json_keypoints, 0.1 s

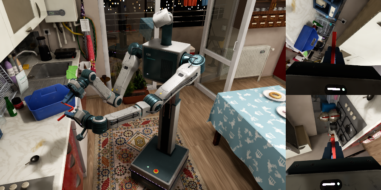R 750 -258 399, 92 -1 -40, -40 4 -92, 10. L 801 -179 380, 7 -99 -7, 39 -4 92, 11. Camera 1266 576 1012, -71 -45 -54, -54 84 0
{"right": {"points": [640.4, -257.2, 446.8, 756.4, -258.7, 412.7, 744.3, -257.5, 385.0]}, "left": {"points": [792.3, -60.0, 388.4, 807.2, -179.9, 394.1, 795.1, -178.8, 365.7]}}

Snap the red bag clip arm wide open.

{"right": {"points": [629.9, -230.4, 452.8, 741.6, -253.5, 414.2, 733.7, -252.5, 395.8]}, "left": {"points": [791.8, -61.2, 388.2, 805.1, -180.9, 388.3, 797.1, -180.0, 369.5]}}
